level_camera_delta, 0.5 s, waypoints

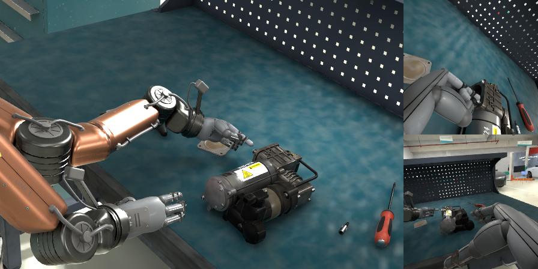R -23 697 866, 2 51 86, 98 -18 8, 81, tips 13 -10 103, 18 89 104, 3 90 105, -11 90 102. L 174 787 1201, 86 18 -48, -36 -47 -81, 0, tips 18 -37 67, 14 -41 105, 5 -37 62, -9 -34 55. Camera 874, 5 54 84, 100 -9 0

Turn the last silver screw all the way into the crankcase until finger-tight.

L507512511t500500500i500501500m500500501r500500500
